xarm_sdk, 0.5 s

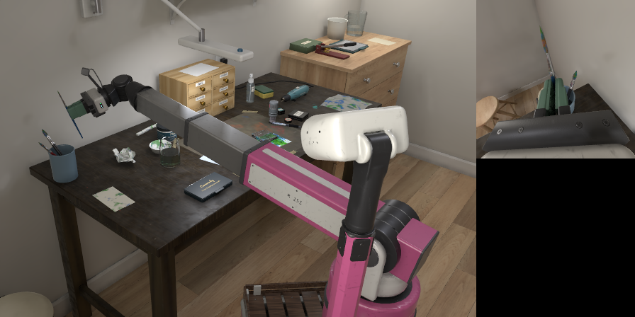R 539 825 982, -39 87 -29, 91 41 0, 5. Camera -904 453 1604, 87 -10 -49, -10 -99 3
arm.set_servo_cartesian([538.7, 825.4, 981.6, -179.9, -72.9, 114.1])
arm.set_gripper_position(44)

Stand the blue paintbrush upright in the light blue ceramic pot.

arm.set_servo_cartesian([520.0, 867.0, 925.0, -180.2, -79.3, 114.4])
arm.set_gripper_position(4)
